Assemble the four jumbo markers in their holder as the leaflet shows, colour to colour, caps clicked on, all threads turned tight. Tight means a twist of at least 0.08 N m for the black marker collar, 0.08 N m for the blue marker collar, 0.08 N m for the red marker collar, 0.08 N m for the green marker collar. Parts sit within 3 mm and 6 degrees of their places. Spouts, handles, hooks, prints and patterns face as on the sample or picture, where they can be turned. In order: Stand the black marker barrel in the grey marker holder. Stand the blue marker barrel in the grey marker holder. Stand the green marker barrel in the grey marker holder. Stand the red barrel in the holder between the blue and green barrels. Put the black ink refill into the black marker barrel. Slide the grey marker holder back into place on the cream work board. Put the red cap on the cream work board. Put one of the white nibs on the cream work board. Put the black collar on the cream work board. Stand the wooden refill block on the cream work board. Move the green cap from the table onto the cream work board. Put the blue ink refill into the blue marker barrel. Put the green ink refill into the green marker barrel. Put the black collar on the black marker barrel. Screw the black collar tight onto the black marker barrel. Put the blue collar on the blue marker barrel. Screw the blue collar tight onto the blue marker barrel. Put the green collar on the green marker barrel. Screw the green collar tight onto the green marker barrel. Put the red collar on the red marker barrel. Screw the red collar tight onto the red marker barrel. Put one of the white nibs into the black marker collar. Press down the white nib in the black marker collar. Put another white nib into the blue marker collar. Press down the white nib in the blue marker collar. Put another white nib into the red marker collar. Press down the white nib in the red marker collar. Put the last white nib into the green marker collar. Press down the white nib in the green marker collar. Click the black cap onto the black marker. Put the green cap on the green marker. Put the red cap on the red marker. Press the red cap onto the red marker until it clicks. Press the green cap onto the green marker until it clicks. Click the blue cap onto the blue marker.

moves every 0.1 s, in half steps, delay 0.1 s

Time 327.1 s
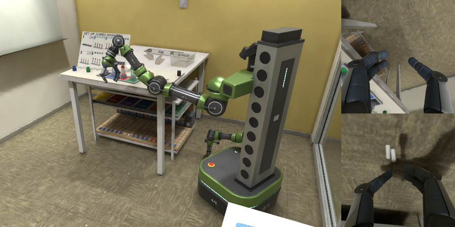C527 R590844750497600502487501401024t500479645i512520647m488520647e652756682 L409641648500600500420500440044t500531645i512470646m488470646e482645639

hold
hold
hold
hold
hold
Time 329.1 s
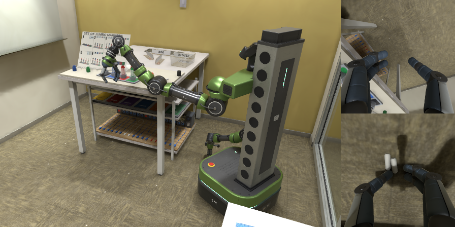C527 R592853750500600500484500401024t500479645i512520647m488520647e648755685 L409641648500600500420500440044t500531645i512470646m488470646e482645639

R503500487
R502500485
R503500482
R503500481
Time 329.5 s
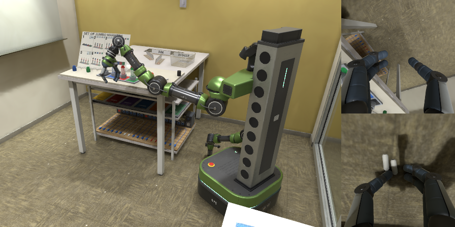C527 R592853748501600500484500401024t500479645i512520647m488520647e649756684 L409641648500600500420500440044t500531645i512470646m488470646e482645639

R503498481
R503498481
R503500482
R502500485
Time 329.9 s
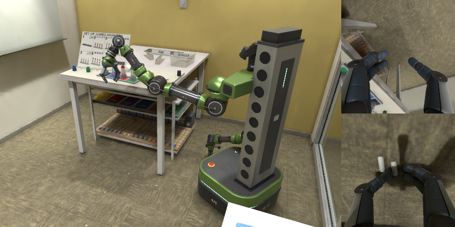C527 R593853745501600500484500401024t500479645i512520647m488520647e651756683 L409641648500600500420500440044t500531645i512470646m488470646e482645639

hold
R500498494
hold
hold
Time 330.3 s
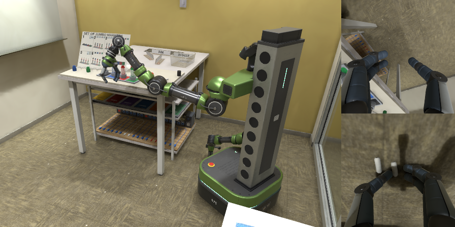C527 R593853743501600500484500401024t500479645i512520647m488520647e652756682 L409641648500600500420500440044t500531645i512470646m488470646e482645639

hold
hold
hold
hold
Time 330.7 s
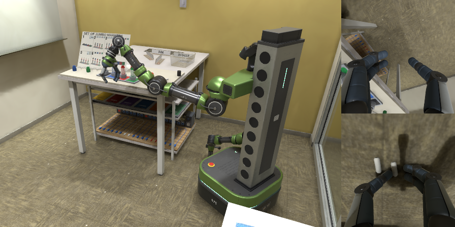C527 R593853743501600500484500401024t500479645i512520647m488520647e652756682 L409641648500600500420500440044t500531645i512470646m488470646e482645639

hold
R512502505501498502500t500502500i500499500m500498500
R521502509499496502500t500503499i500497499m500497499
R521502507t500501500i500499500m500498500
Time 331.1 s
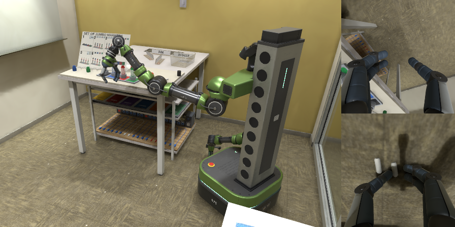C527 R594853743500600500485500401023t500480645i512519647m488519647e652756682 L409641648500600500420500440044t500531645i512470646m488470646e482645639

hold
hold
hold
Rt500503500i500496500m500495500
Rt500504500i500495500
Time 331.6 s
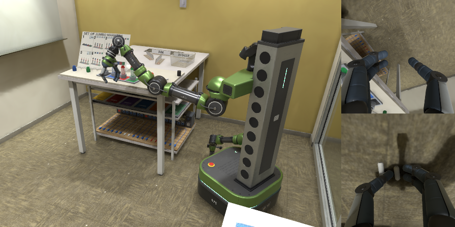C527 R596853744500600500486500401021t500481645i512518647m488518647e654756681 L409641648500600500420500440044t500531645i512470646m488470646e482645639

Rt500504500i500495500m500494500
Rt500504500i500495500m500494500
Rt500504500i500495500m500494500
Rt500504500i500495500m500494500
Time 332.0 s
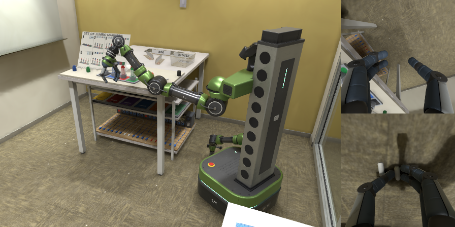C527 R596853744500600500486500401010t500485645i512513647m488512647e654756681 L409641648500600500420500440044t500531645i512470646m488470646e482645639

Rt500499500i500495500m500499500
Rt500503499i500498499m500497499
Rt500506498i500497498m500495498
Rt500507497m500496498
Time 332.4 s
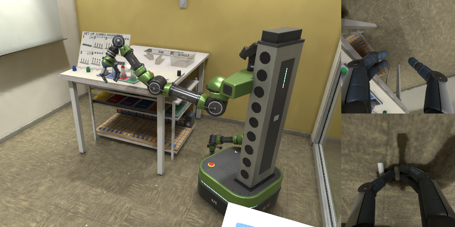C527 R596853744500600500486500401008t500485646i512510647m488510647e654756681 L409641648500600500420500440044t500531645i512470646m488470646e482645639

R501498502i500496499m500495498
R501484502t500506498i500496499
R502464501i500495498
R510446506499502498500
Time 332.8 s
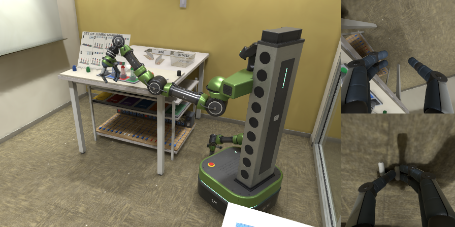C527 R596852744500600500486500401007t500487645i512511647m488510647e654756681 L409641648500600500420500440044t500531645i512470646m488470646e482645639

R522434513499504498500
R537420529497510497500
R551408544497514497500
R555394557497516497500
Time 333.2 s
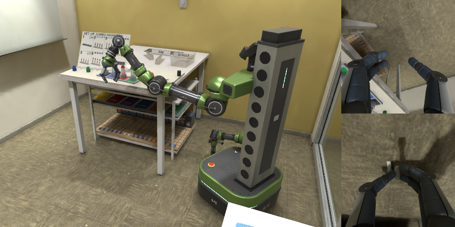C527 R600841747501600499483499401007t500487645i512511647m488510647e658756678 L409641648500600500420500440044t500531645i512470646m488470646e482645639

R551384565499516498500
R540378570500514500500
R530376573502512501500
R521374575505510503500
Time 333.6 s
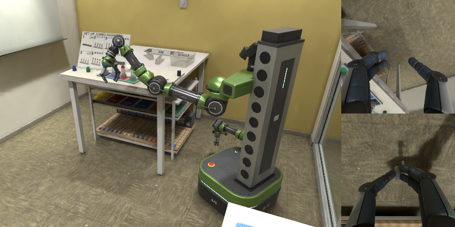C527 R608822757501600498474498403007t500487645i512511647m488510647e659756676 L409641648500600500420500440044t500531645i512470646m488470646e482645639

R511372576505508505500
R502372576507508504500
R496372576508506506500
R492372575510504506500
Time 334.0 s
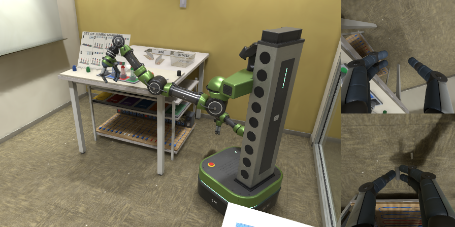C527 R609802770498600501470501405007t500487645i512511646m488510647e655756681 L409641648500600500420500440044t500531645i512470646m488470646e482645639

R487370572510502506500
R482370569512500507500
R479368566512498507500
R476368563514498506500
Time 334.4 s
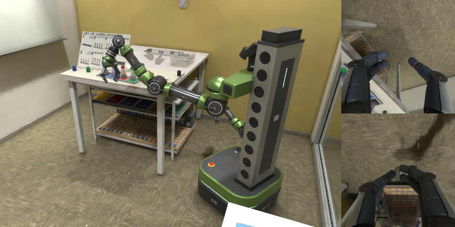C527 R607780782495600507468505405007t500487645i512511646m488510647e649755691 L409641648500600500420500440044t500531645i512470646m488470646e482645639

R472366557514496506500
R467366555515496508500
R464366549513494509500
R461364546513494509500
